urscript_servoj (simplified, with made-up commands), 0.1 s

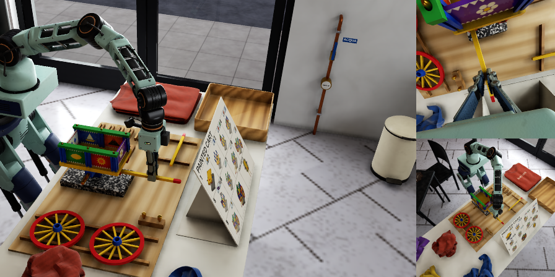R joints 3 66 -51 58 48 74 134, 625 -275 110, 1 0 -100, 1 100 0, 8. Torso joints 363. Base. Camera 954 -1403 1070, -12 81 -57, 98 19 7
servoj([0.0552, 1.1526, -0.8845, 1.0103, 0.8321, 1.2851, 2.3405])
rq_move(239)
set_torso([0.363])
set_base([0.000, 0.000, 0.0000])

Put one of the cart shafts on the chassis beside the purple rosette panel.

servoj([0.0527, 1.1479, -0.8864, 1.0278, 0.8274, 1.2864, 2.3368])
rq_move(255)
set_base([0.000, 0.000, -0.0001])
